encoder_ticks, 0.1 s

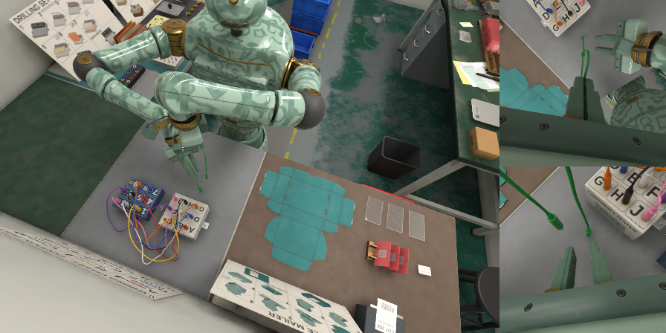R joints 105 36 -105 122 -133 54 -152, 474 -15 98, 33 52 -79, 84 -54 -1, 21. L joints 129 14 -90 79 -108 126 -26, 491 36 320, -1 0 -100, -77 -64 0, 2. Torso joints 258. Base. Camera 762 269 875, -44 -11 -89, -36 93 6
3245,2453,852,3438,538,2660,314,21,3518,2202,1022,2949,814,3484,1748,2,258,0,0,2048

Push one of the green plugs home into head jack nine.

3245,2452,852,3438,538,2660,314,21,3518,2202,1022,2950,815,3484,1748,0,258,0,0,2048
